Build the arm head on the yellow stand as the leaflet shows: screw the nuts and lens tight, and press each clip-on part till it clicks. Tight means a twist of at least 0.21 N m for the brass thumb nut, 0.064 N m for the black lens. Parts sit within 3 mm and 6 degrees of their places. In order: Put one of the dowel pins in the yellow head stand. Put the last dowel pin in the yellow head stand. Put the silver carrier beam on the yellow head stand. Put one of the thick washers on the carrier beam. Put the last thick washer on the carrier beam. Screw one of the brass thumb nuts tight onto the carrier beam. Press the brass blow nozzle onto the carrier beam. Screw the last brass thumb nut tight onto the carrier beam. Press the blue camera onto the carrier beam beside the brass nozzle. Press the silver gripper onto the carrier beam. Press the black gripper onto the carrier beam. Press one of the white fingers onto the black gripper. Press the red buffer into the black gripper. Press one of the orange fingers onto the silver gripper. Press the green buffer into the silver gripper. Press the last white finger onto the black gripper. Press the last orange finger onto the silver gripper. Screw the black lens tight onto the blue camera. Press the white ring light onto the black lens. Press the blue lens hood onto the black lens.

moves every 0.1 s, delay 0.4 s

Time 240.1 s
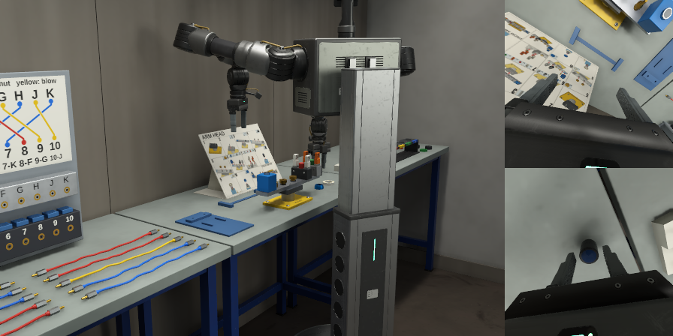C512 R581643890500600500583500556050e616535856 L484575793500600500467500405110e439482760

hold
R500500500500500500460
R500500500500500500460
R500500500500500500460
R500500500500500500460
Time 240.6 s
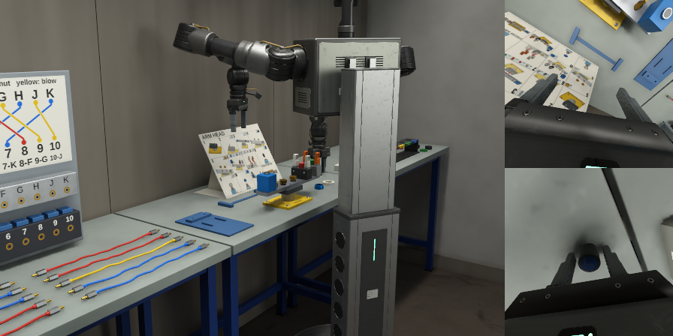C512 R581646890500600500583500556050e615538855 L484575793500600500467500406110e439482760

R500500500500500500466
hold
hold
hold
R500492499
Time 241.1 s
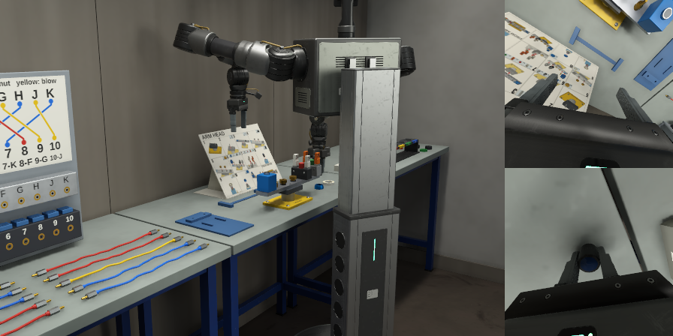C512 R581646890500600500583500556033e615538854 L484575793500600500467500406110e439482760

R498483496500498500500
R492472486500491500500
R486465473500483500500
R481462465500478500500
R479464460499475500500
R476467457499474500500
R476469457499473500500
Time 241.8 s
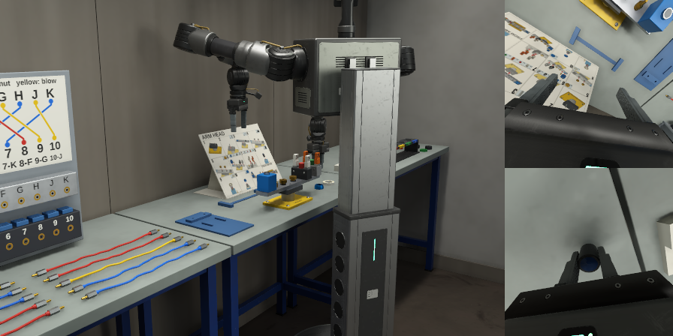C512 R577635884500600501575500566033e619528859 L484575793500600500467500406110e439482760

R476470457499473500500
R476469456499473499500e476470493
R476469456500473499500
R475469456500472500500
R476470457499473500500
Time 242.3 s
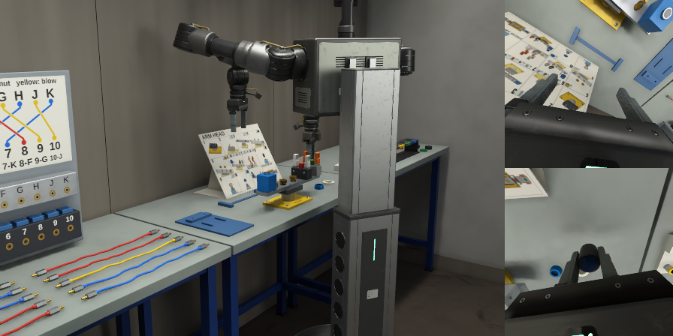C512 R564616860500600500532500595033e615512860 L484575793500600500467500405110e439482760

R476469457499473500500
R477469458500474500500
R479472461500476500500
R484479470500481499500
R489486480500487499500
